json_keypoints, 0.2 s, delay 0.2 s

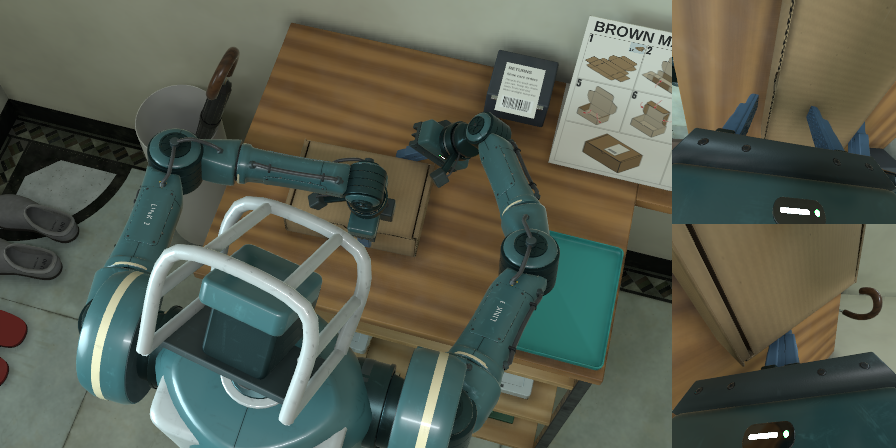R 612 -46 56, 2 71 -71, -8 71 70, 0. L 451 -25 78, 18 1 -98, 98 5 18, 69. Base. Camera -292 -230 1613, 42 15 -89, 28 -96 -3
{"right": {"points": [609.2, -130.4, 141.0, 612.5, -52.7, 49.0, 611.0, -38.6, 63.0]}, "left": {"points": [429.2, -26.4, 196.0, 494.7, -22.8, 86.1, 407.7, -27.1, 69.9]}, "base": [0.0, 0.0, 0.000]}

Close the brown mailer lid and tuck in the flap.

{"right": {"points": [621.1, -171.8, 177.6, 637.2, -107.4, 76.2, 630.5, -82.0, 96.8]}, "left": {"points": [435.8, -12.3, 221.2, 494.5, -15.7, 109.4, 416.8, -19.6, 96.5]}}
